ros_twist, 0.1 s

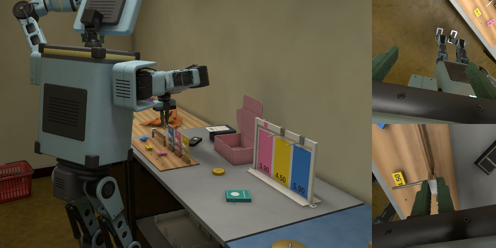R 463 -38 133, 1 -1 -100, 85 -53 1, 11. L 269 248 558, 0 0 -100, 0 -100 0, 110. Base. Camera -1227 -1265 747, 80 52 -28, 54 -84 0

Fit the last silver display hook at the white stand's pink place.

right_twist: {linear: {x: 0.013, y: -0.144, z: 0.176}, angular: {x: 0.00, y: 0.00, z: 0.00}}
right_gripper: {position: 0.001}
left_twist: {linear: {x: 0.000, y: 0.000, z: 0.000}, angular: {x: 0.00, y: 0.00, z: 0.00}}
left_gripper: {position: 0.110}
cmd_vel: {linear: {x: 0.000, y: 0.000}, angular: {z: 0.00}}
